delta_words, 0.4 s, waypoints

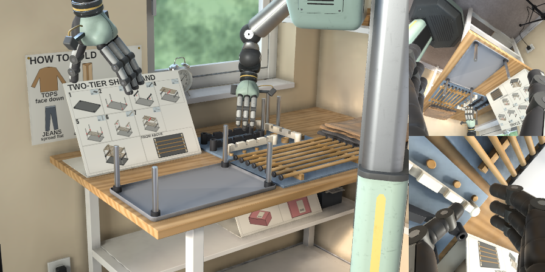R 141 559 2003, -8 88 -47, -4 -47 -88, 32, tips 0 -26 145, 23 24 146, 0 24 146, -23 24 146. L -209 262 1274, 11 97 24, -90 0 43, 126, tips 0 76 145, 23 -74 147, 0 -74 147, -23 -74 147. Base. Camera 666, 0 29 96, 100 -1 0

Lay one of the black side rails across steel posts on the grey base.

R left 25 down 10 away 45 tipaway 18 ccw 23 tipleft 3 open 1t500500500i500499500m500500500r500500500 L right 0 B500500500
